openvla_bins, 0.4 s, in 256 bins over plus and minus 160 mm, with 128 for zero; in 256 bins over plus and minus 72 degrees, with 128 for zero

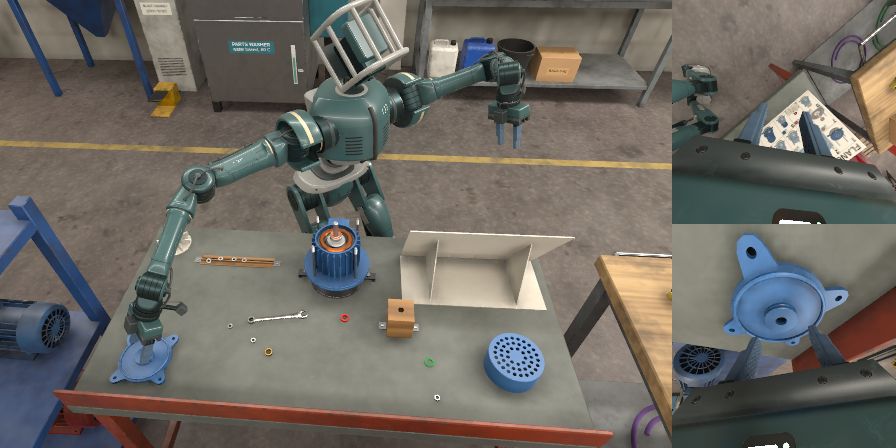R -515 327 1142, -34 84 42, 62 54 -58, 66. L 526 -249 1329, 21 82 53, 54 35 -76, 45. Base. Camera 1839, -1 -72 -69

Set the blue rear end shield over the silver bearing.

128 137 136 128 127 129 154 128 128 128 128 128 128 104 128 128 128
